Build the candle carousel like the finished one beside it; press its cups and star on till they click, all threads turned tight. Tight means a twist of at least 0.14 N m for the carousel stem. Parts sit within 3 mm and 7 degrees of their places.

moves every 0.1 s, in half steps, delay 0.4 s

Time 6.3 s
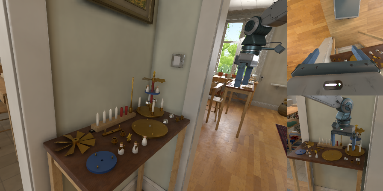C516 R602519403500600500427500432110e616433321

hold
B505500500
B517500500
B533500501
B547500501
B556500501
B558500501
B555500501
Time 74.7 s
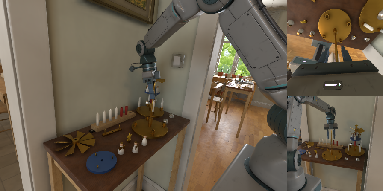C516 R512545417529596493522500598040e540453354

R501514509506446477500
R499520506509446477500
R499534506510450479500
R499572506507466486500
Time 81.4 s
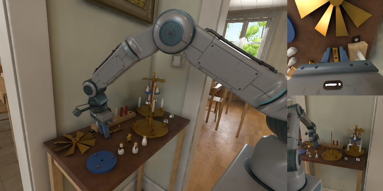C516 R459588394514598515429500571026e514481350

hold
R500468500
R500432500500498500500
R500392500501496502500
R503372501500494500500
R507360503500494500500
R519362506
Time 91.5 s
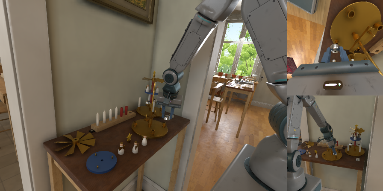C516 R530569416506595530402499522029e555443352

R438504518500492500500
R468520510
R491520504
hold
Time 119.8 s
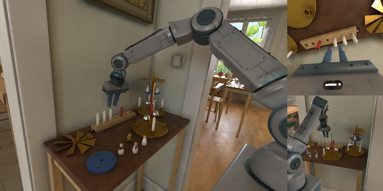C516 R459562422481596520427499432023e547469387

hold
R500516500
R500532500
R500544500
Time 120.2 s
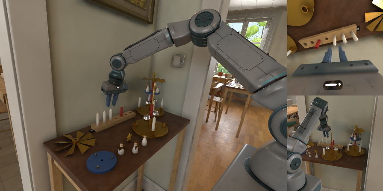C516 R458562422481596520427499432023e546469387

R500542500e493520512
R502538499
R501532502
R500518500
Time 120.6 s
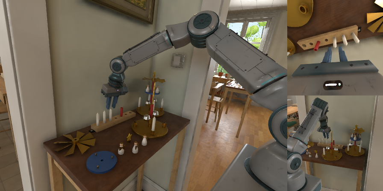C516 R458567422481596520427500432023e545471388

hold
hold
R501498502500500500477
hold
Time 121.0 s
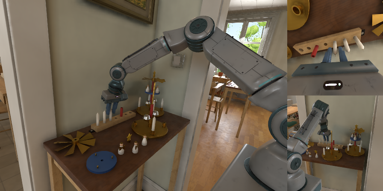C516 R458574422481596520427499432023e543474389

R500500500
hold
hold
hold
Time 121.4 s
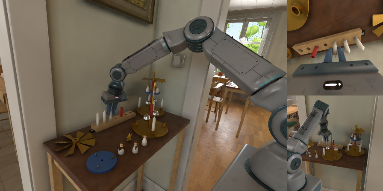C516 R458574422481596520427499432012e543475389

R500472500
R500438500
R503400501500498500500
R511384495500494500500
R538388484500494500500
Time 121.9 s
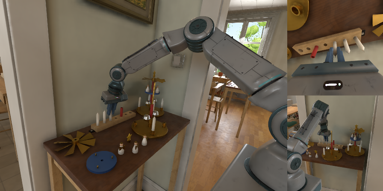C516 R458574422481596520427499432012e543475389

R570410472500494500500e578424473
R599446461500494500500
R615478456499494498500
R622498451499494498500
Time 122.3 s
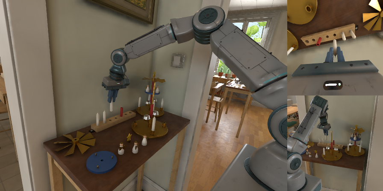C516 R459554422480596519429499430012e548467386

R623502450499494498500
R626502458500494500500
R627502469498494501500
R625504499497494499500e575470451
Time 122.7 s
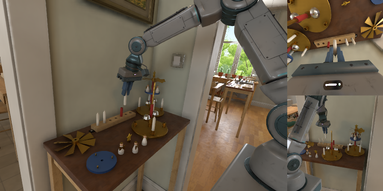C516 R479544414479596519431500427012e565451379

R621506531499496498500e570484474
R609518561499494498500e558500507
R593534572500494500500
R564566558500494500500
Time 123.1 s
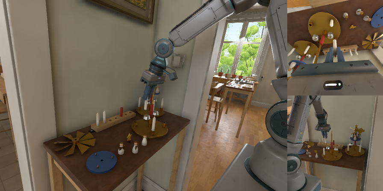C516 R505544406478596518435499424012e581440365

R538586537500496500500
R513578515500496500500
R503554505
R500526500
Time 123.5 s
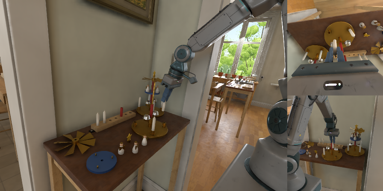C516 R526549418478596517438499422012e594439365

hold
hold
hold
hold
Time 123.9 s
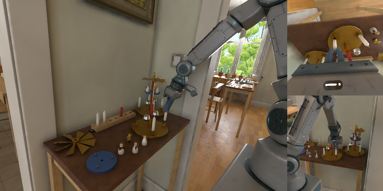C516 R529563421477596516439499420012e593444376

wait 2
R502508499
R502516499
R502520499
R500518500
R499520498
R500520500
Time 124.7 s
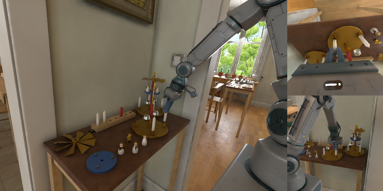C516 R529564421477596516439499420012e592444376

hold
R500504500
hold
hold
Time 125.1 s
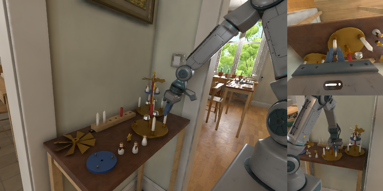C516 R529568421477596516439499421012e590446378

R500502500500500500511
hold
hold
hold
hold
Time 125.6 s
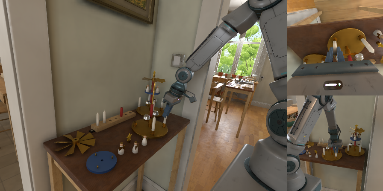C516 R529570421477596516439499421012e589446379

hold
hold
hold
hold
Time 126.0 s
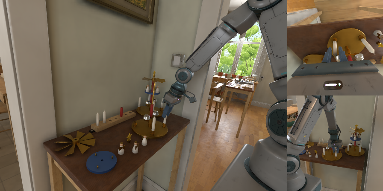C516 R529570421477596516439499421023e589446379

hold
hold
hold
R500470500
R499438498
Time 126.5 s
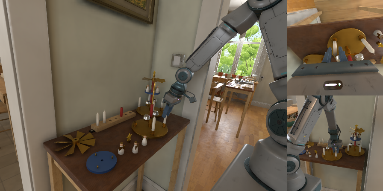C516 R529570421477596516439499421023e589446379

R499402496
R494388487500504500500e531464428
R472402459500506500500e506464421
R448436427499506498500e479470427
R430478408499506498500e461482449
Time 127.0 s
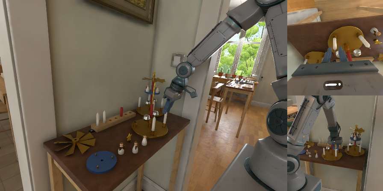C516 R529562421477596517439499421023e592444376

R418510408500506500500e452496479
R402524431500506500500
R385526462500506500500
R375522501498506501500
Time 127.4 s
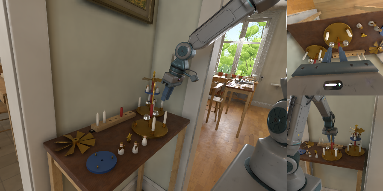C516 R522545411478596518436500423023e593437361

R374518525498506501500
R376514538500506500500
R376514541501506502500
R375514544501506502500e413570554
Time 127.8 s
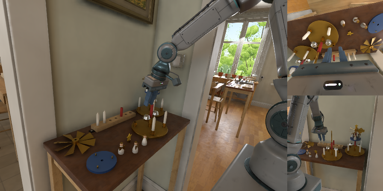C516 R501549399480596518433500426023e581439362

R380516543e413578550
R388528542500504500500
R404538534501506502500
R438542523
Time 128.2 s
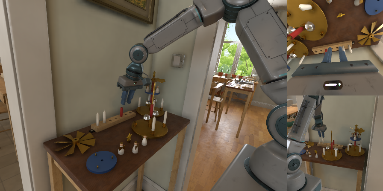C516 R475552406480596519430499429023e564450376

R470536513501502502500
R493520507
hold
R500500500
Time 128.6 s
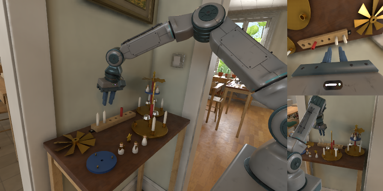C516 R454558413481596519427500431023e546466384

hold
hold
R501516502
R501532502
R501544502
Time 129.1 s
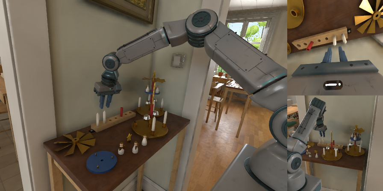C516 R452562414481596520427500432023e542470385

R500544500
R502538499
R500532500
R500518500
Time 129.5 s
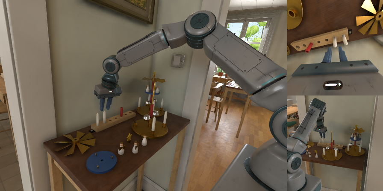C516 R452567415481596520427500432023e541472385

hold
hold
R500500500500500500477
R500500500
